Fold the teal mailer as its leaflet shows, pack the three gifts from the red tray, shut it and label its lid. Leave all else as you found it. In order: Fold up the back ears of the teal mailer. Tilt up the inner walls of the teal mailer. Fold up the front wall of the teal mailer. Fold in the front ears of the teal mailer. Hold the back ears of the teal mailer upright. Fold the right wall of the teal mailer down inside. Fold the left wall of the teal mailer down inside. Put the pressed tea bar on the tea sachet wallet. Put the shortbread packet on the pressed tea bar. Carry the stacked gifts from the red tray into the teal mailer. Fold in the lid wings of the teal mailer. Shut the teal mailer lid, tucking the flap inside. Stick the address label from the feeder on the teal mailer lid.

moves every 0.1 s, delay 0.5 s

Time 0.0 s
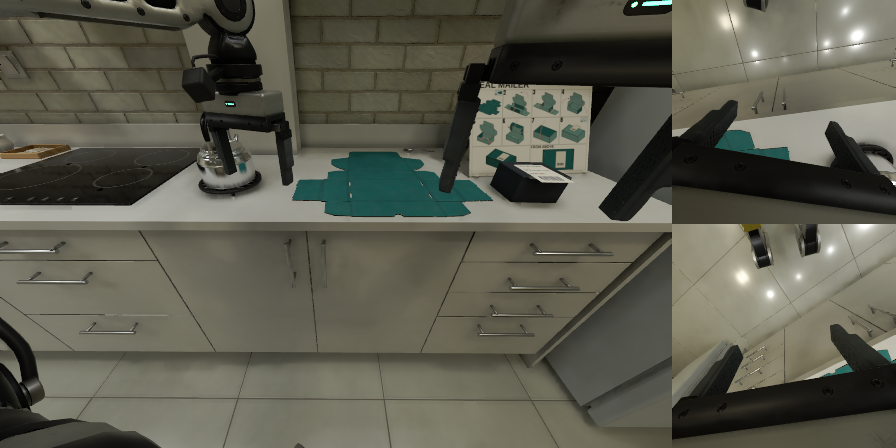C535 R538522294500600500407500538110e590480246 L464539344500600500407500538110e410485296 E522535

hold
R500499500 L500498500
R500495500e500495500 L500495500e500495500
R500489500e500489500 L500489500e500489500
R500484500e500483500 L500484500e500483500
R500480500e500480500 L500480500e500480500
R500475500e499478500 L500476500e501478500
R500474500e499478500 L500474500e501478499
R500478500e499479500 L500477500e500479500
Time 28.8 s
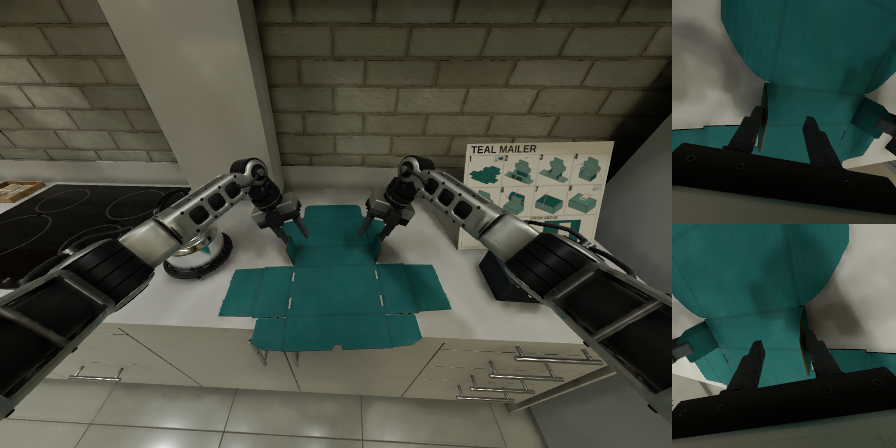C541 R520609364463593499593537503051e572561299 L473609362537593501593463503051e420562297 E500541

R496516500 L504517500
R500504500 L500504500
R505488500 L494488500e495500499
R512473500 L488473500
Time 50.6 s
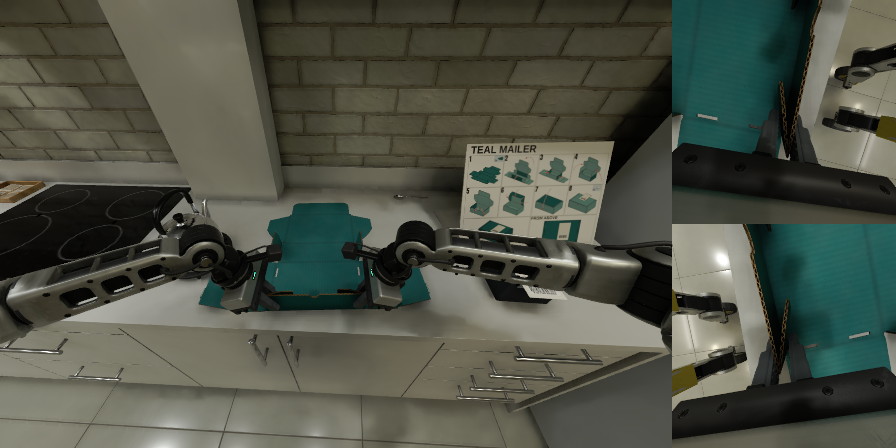C541 R509617319463593505499494600006e596556288 L464617318536593506502506400008e385559272 E500541

R491500500500498502540 L510500500500503497540
R497500504501499502539 L503501504501502498540
R509500509 L490501508501501500510
R512499508502500500500 L488499507501501500500
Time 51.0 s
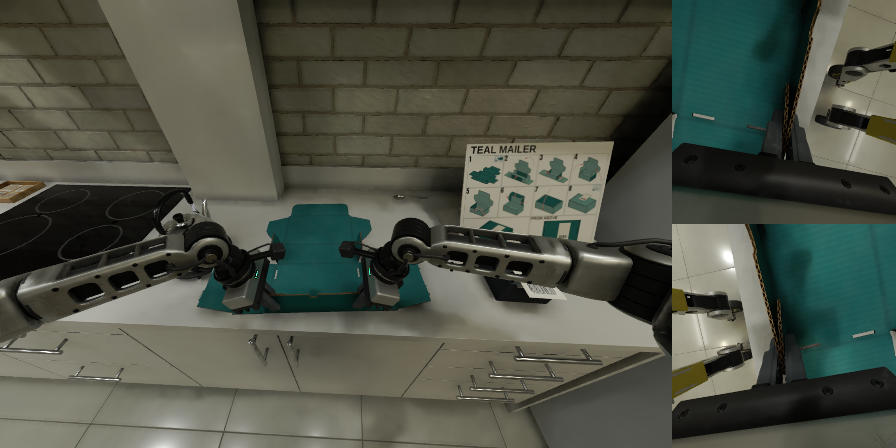C541 R509617318465594501500499600006e595556290 L464617317535594503504502400007e387559274 E500541

R524496506505500500500 L476495505505500500500
R538489503509500500500 L462489502509500500500
R535474498508500500500 L466474497508500500500
R519459496503501500495e520476489 L481459495503499500490e482474484
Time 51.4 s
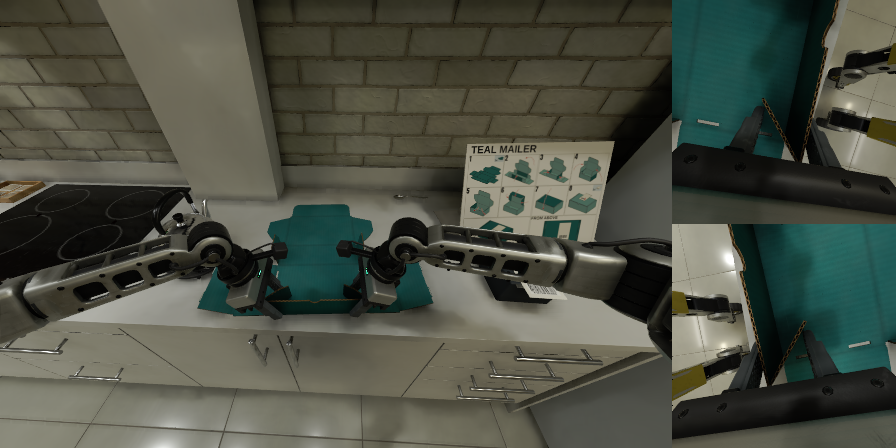C541 R508617319463593502499498600050e594556290 L466617318537593503502502400050e388560274 E500541

R504463512495513497500 L493464502497486501500
R496479533487529494500 L499479511491470503500
R491490545483538492500 L502489515487461503500
R490491547482540492500 L502491516487458503500
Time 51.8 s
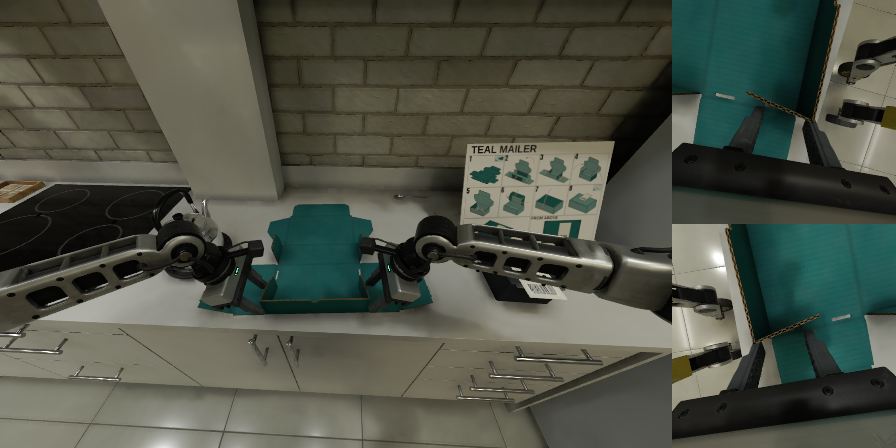C541 R520613321463592510499489599050e602554284 L454614319537592510501511401050e381556268 E500541

R490493545484541492500 L502491515488458504500
R491497545487542491500 L502491515487458504500
R493503545491542491500 L502490515487458504500
R494507544493542490500 L502490514488458504500
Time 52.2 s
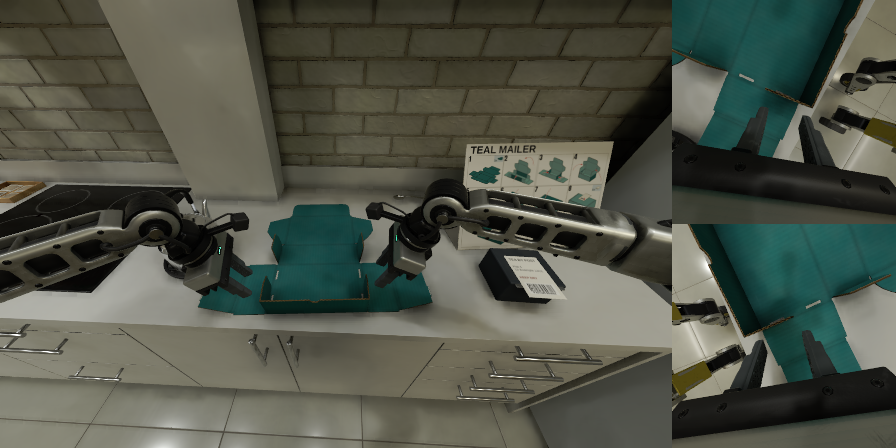C541 R521600329471595509526499596045e603546287 L451601321531594514530505405040e378549266 E500541

R496508537495536491500 L502492511490464503500
R496507530497529493500 L501494508492472502500
R497506526499524494500 L501494507493477502500
R498505522499521494500 L502495506494480502500
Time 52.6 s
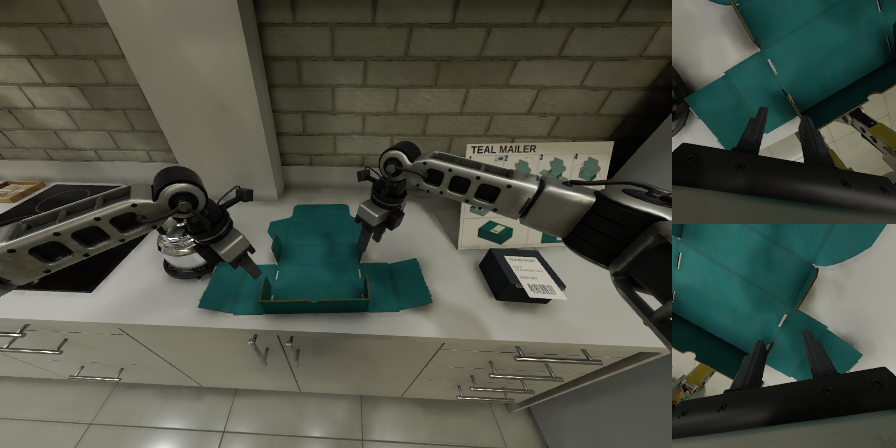C541 R517598348486599500578511562045e583544300 L452597328518598510580492440040e385550276 E500541

R499503513500512496500 L501498504496488501500
hold
R501501501501500500500
hold
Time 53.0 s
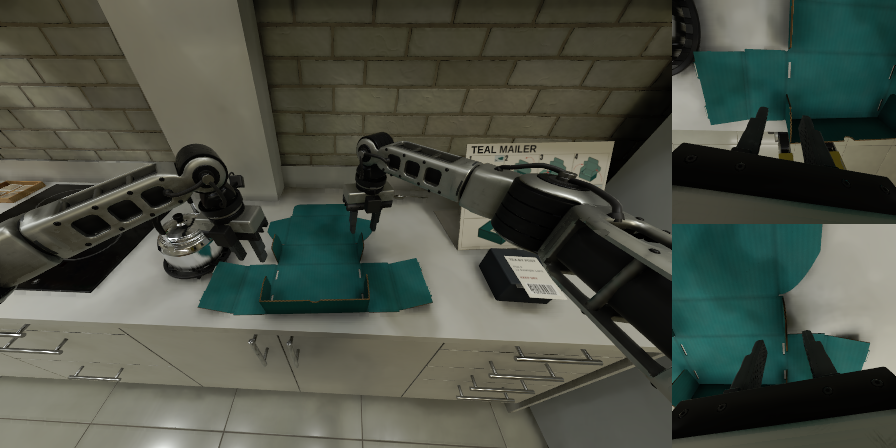C541 R515601363496600496599504516045e562542306 L453593332510599503599490486040e392550284 E500541

R500503500 L500500500
R500511499
R500520499
R499524499
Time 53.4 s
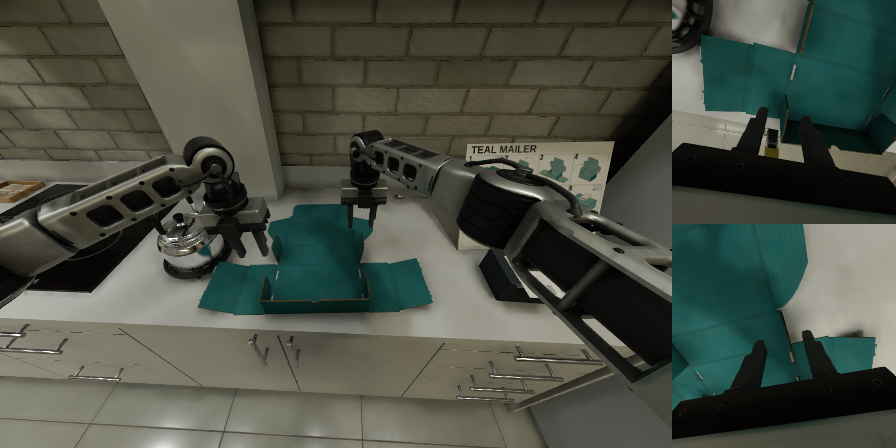C541 R515602368500600496600500501045e550541307 L453592334509600499600491502040e395550287 E500541

R498523499
R498523499
R499521499500499500460
R500513499500499500460
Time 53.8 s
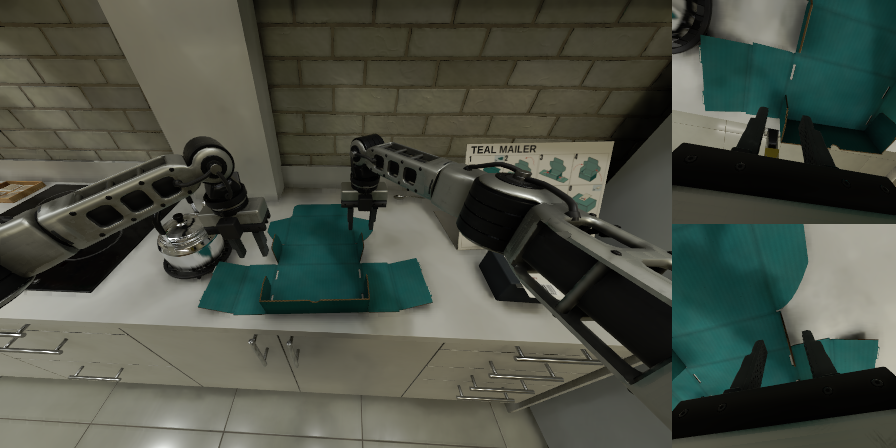C541 R515605367500600496600500501045e550542307 L453592333509600499600491501040e395550287 E500541

R500504500500500500467
hold
hold
hold
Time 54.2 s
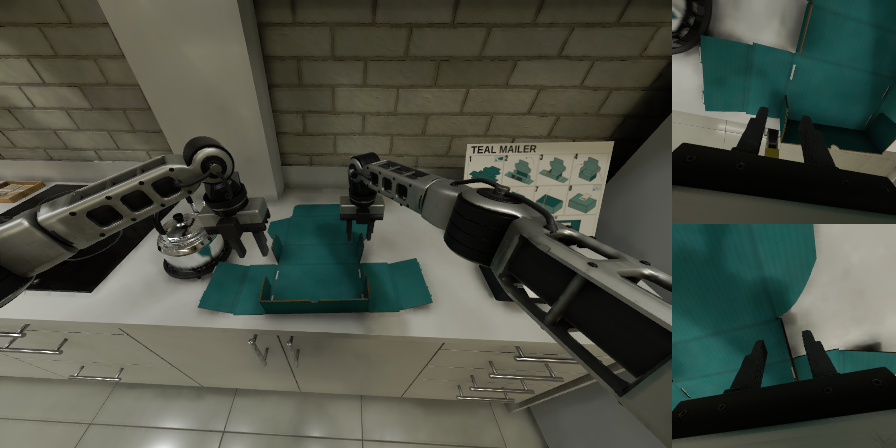C541 R514615367500600496600500501045e546547306 L453592333509600499600491501040e395550287 E500541

R500499500501500500500
R500497500505500500500
R500496498509500500500
R500495497511500500500
R500494496513500500500
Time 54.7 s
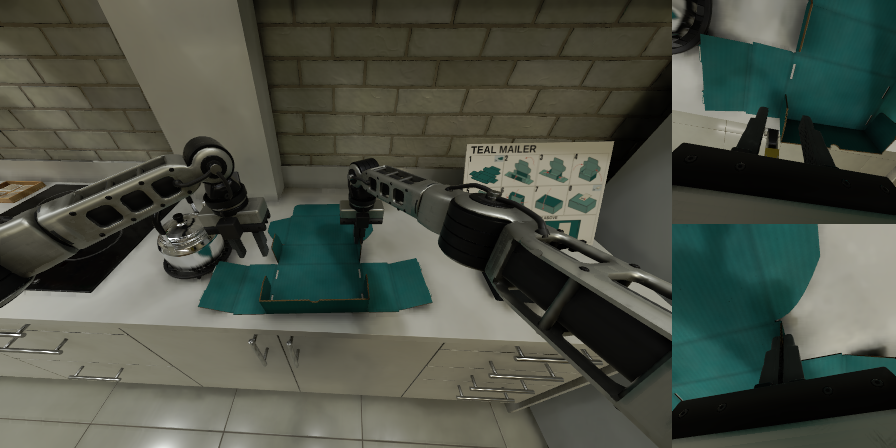C541 R514617367500600496600500502002e545548305 L453592333509600499600491501040e395550287 E500541

R500492495517500500500 L500500501
R500492493519500501500 L502503512497500502500
R500493493519499501500 L505506529493500503500
R500494493519499501500 L506509539490500504500
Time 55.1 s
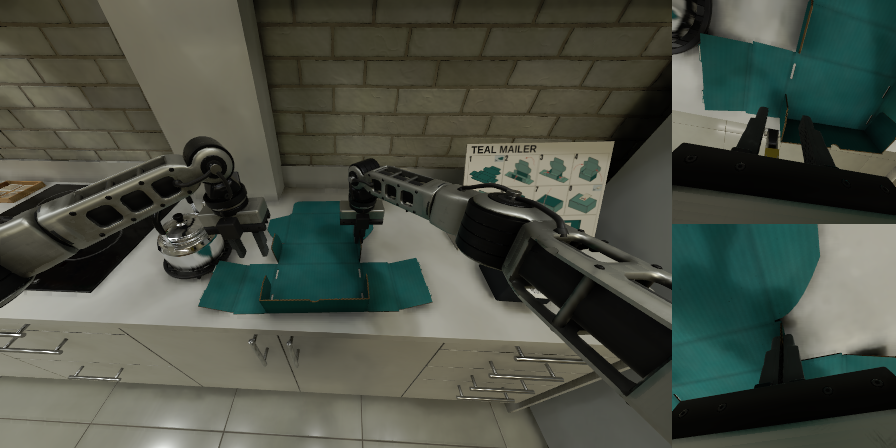C541 R514616366500600503600499502002e553548306 L453592333509600499600491501040e395550287 E500541

R500494492519499500500 L506510542490500504500
R500495492517500500500 L505508536491500503500
R499497494514500500500 L504506529493500502500
R500498495512500500500 L504506526494500503500
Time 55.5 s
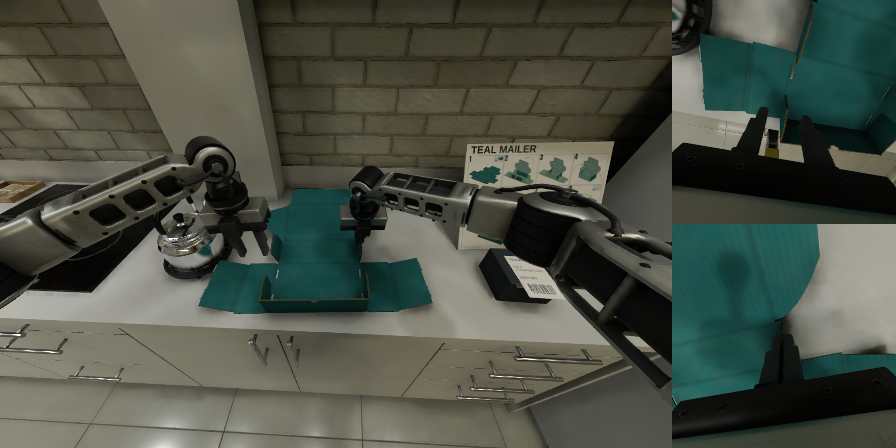C541 R515613364500597526600499501002e569547304 L453593336508600498600492501040e397550289 E500541

R499498496510499500500 L503505521496500502500
R500500498506500500500 L502502511
L500501504500500501500
L499500501
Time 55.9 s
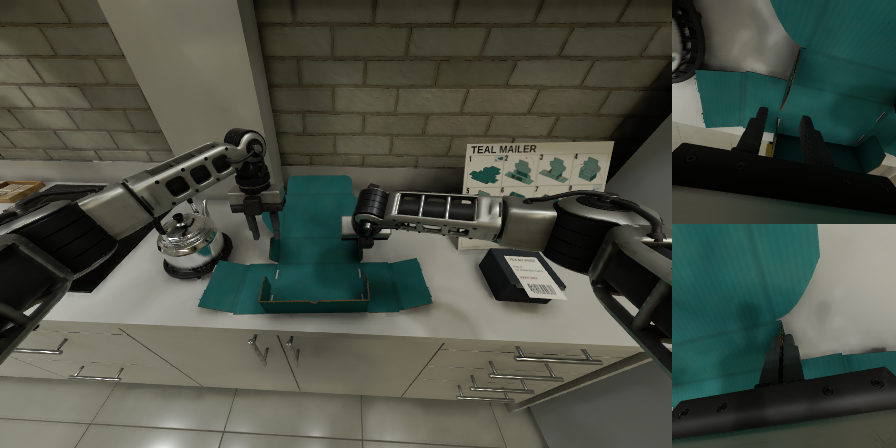C541 R515610361499587550600500501002e578547302 L456597352503598483600497502040e415547301 E500541

hold
L500505499
L500518496500501500500
L499530494
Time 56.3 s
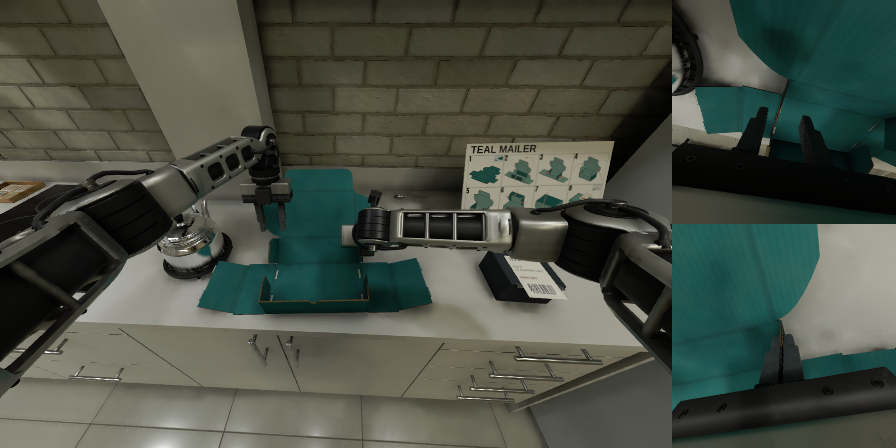C541 R514610359499580561600500502002e580549300 L457598360501597476600500502040e430544306 E500541

L499535493
L500529494499500500460
L500515496
L501504499
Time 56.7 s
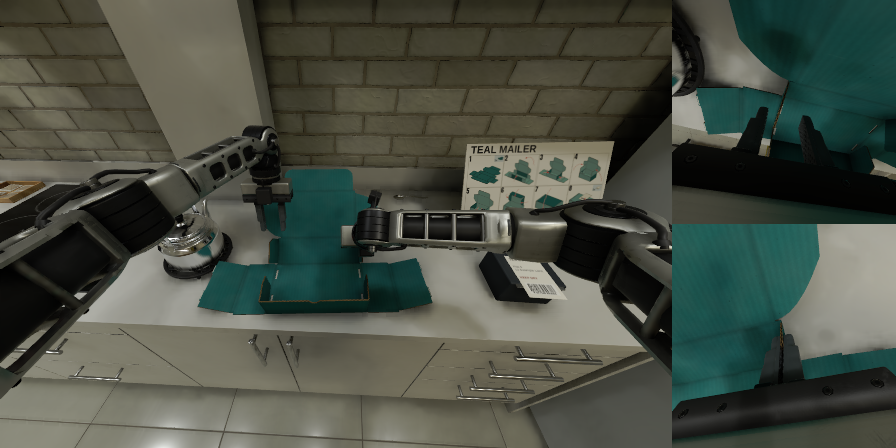C541 R514610359499580561600500501002e580549300 L457599360500597476600500502040e431544306 E500541

hold
R500500500501500500528
hold
hold
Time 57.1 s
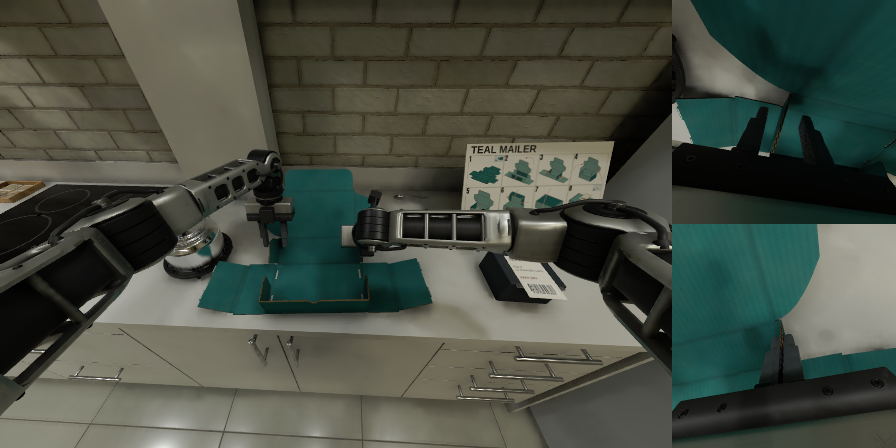C541 R514610359499580560600500501002e580549300 L457612357500597475600501501031e431550304 E500541

hold
R500493497e502493501
R501475487e509485500
R504464479499500502500e517481497 L500500500504500500500
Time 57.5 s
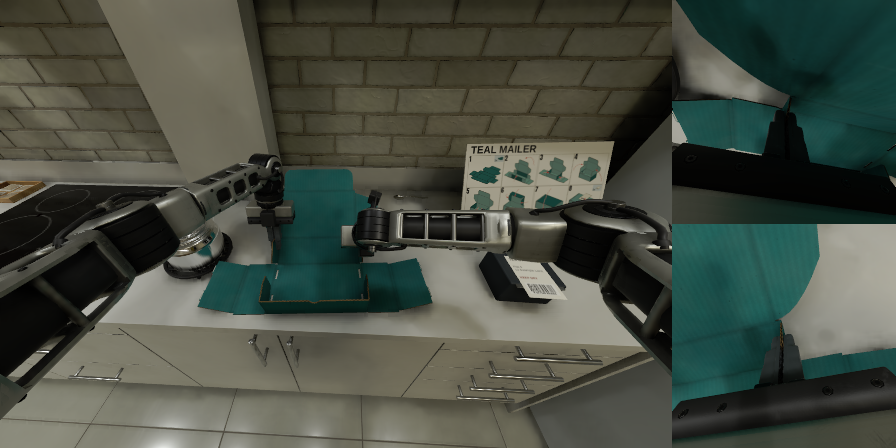C541 R514610359499580561600500501014e580549300 L457613357500597475600501501002e431551304 E500541

R512469475497500505500 L500499498510500500500
R520478474496500507500 L499499496515500500500
R528486471494500510500 L499499494518500500500
R534493468492499513470 L500499492520500500500
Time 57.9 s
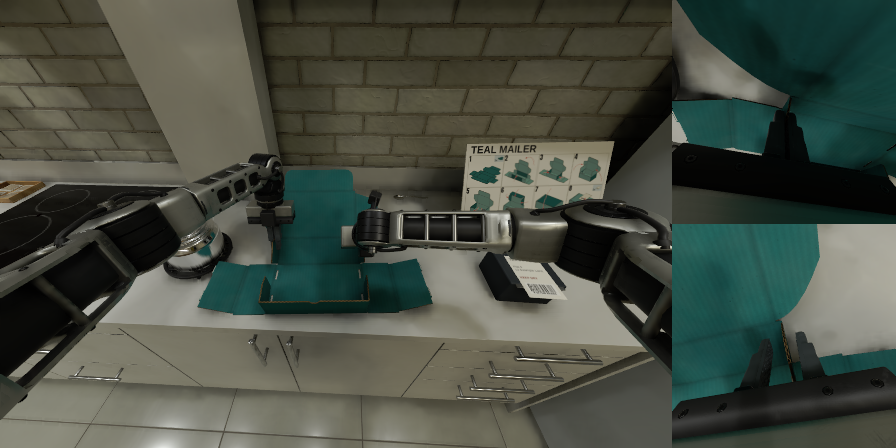C541 R514609358499579561600500502030e581548300 L457613357500597474600500502002e431551304 E500541

R540499471491498514500 L501499491520501500500
R543503476489497515500 L501500491520501501500
R544510484487496515500 L500501492520500501500
R545515492486495514500 L500501492520500500500
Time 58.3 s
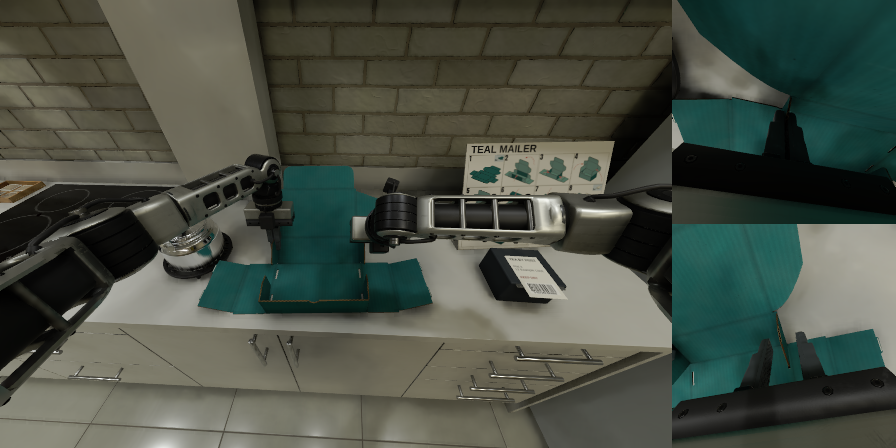C541 R519596348494581559600506502030e591541297 L457612356500599486600500502002e421552301 E500541

R545517497486494513500 L500502492520501500500
R545517499486494514500 L500502492520501501500
R539521500486494514500 L500503492520500501500
R531527501487494513500 L500503492519500500500
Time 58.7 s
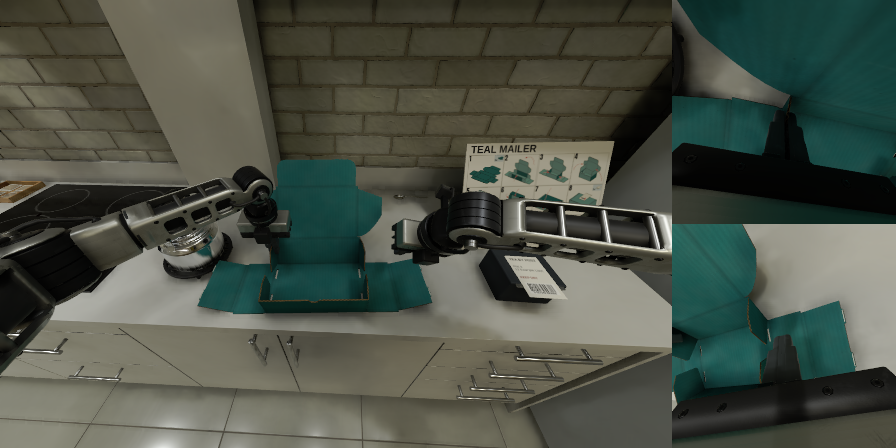C541 R535594336476585547597526502000e612540278 L457612352499599515600500501002e406555294 E500541

R508535503492495509500e492512513 L500503495513500500500
R487539504 L500501498506500500500
R483528503499499500500
R492512501 L500501501
